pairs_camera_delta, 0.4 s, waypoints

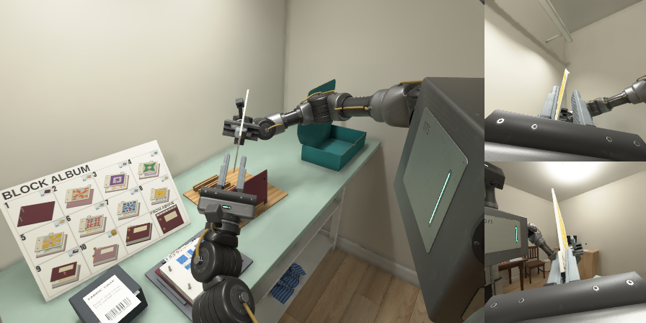R -5 -77 744, -2 23 -97, -98 -17 -2, 4. L -16 -1 572, 15 -92 37, 98 17 2, 24. Base. Camera 620, -5 -87 -50

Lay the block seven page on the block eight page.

R: position x=+0 y=+0 z=+0 grip=-4 | L: position x=+8 y=-50 z=+23 rotation rx=+0.7 ry=-0.1 rz=+0.0 | base forward=+0 left=+0 turn_left=+0.0
